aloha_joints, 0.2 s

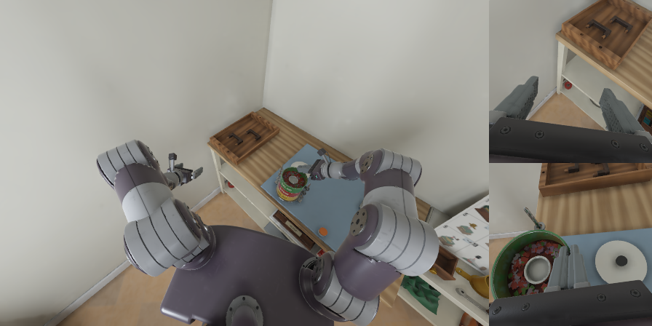R joints 14 31 51 69 75 51 40, 527 -136 968, 32 69 -65, 90 -43 -2, 4. L joints 53 -12 85 90 -64 -42 -161, 380 389 987, 78 3 -62, 3 -100 -1, 94. Torso joints 783. Base. Camera 13 19 1650, 57 15 -81, 26 -97 0
[0.928, -0.211, 1.481, 1.577, -1.121, -0.739, -2.817, 1.00, 0.251, 0.537, 0.884, 1.200, 1.301, 0.886, 0.703, 0.04, 0.783, 0.000, 0.000, 0.000]

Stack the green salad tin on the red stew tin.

[0.928, -0.211, 1.482, 1.576, -1.121, -0.739, -2.817, 1.00, 0.251, 0.543, 0.883, 1.196, 1.302, 0.885, 0.703, 0.25, 0.783, 0.000, 0.000, 0.000]
